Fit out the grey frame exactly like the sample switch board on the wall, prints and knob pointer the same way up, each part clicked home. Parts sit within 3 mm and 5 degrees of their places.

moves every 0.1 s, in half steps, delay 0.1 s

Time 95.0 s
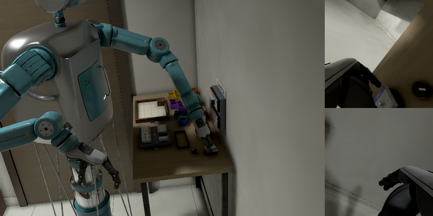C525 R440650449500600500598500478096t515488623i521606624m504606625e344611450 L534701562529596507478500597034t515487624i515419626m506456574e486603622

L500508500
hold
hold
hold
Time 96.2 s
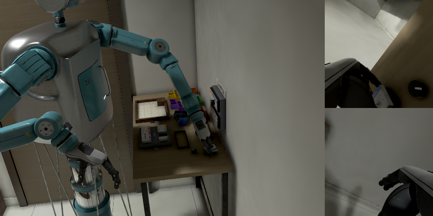C525 R440650449500600500598500478096t515488623i521606624m504606625e344611450 L534702562529596507477500597034t515487624i515420626m506456574e486604621

Lt500495500i500505500
Lt500495500i500506500
Lt500500499i500503500
Lt500494499i500507499
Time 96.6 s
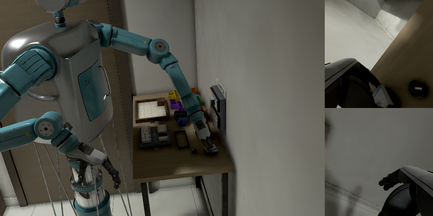C525 R440650449500600500598500478096t515488623i521606624m504606625e344611450 L534702562529596507477500597027t516482625i515425626m506456574e486604621

Lt500486497i501514497m500500497
Lt501479496i502519495
L492490500m500500497
L481468498t501479495i502520495m500500497
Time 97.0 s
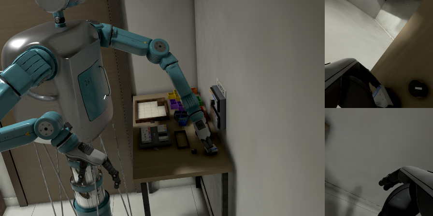C525 R440650449500600500598500478096t515488623i521606624m504606625e344611450 L534702562529596507478500597025t515481624i515427625m506456571e486605623

L469452501500496500500m500500497
L460450505500482500500m500500497
L455452508500470500500
L449458518500458498500t502480496m500500497
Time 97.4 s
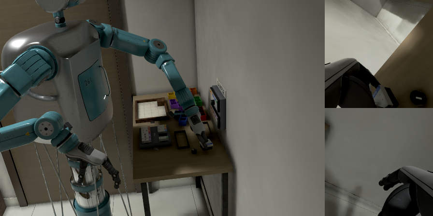C525 R440650449500600500598500478096t515488623i521606624m504606625e344611450 L526693563527596510469499595024t515481624i515427625m506456568e480610638

L434474537500442498500
L424488556500428498500
L420496565500422498500t501479495m500499497
L421500567500420500500e451540519
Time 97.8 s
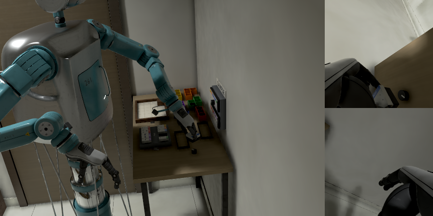C525 R440650449500600500598500478096t515488623i521606624m504606625e344611450 L512687572521596520430500572025t516481624i515427625m506456565e467620649

L418502565500422500500e457536510
L418504565502424500500e458538503
L417506568502426502500e457536501
L427512559502436502500
